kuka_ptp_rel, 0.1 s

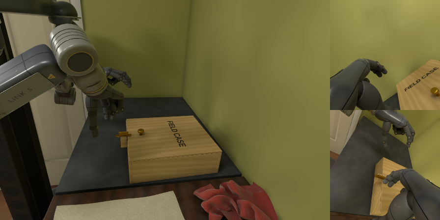R joints 65 60 -64 104 96 -99 -52, 389 -212 217, 0 0 -100, 4 100 0, 80, tips 15 -1 124, 24 94 125, 6 94 125, -10 40 66, -21 39 60. L joints 37 -10 -106 121 -84 -82 54, 367 10 235, 67 12 -74, -72 -13 -68, 80, tips 15 1 125, 24 -94 126, 6 -95 125, -10 -40 66, -21 -39 59. Torso joints 565. Base. Camera 581 -658 469, -5 91 -40, 100 8 5

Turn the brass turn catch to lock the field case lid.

R: PTP_REL {A1 0.91, A2 -0.11, A3 0.42, A4 0.26, A5 0.05, A6 -0.16, A7 0.45}
L: PTP_REL {A1 0.89, A2 -1.12, A3 -0.43, A4 0.35, A5 -0.35, A6 0.92, A7 -1.04}
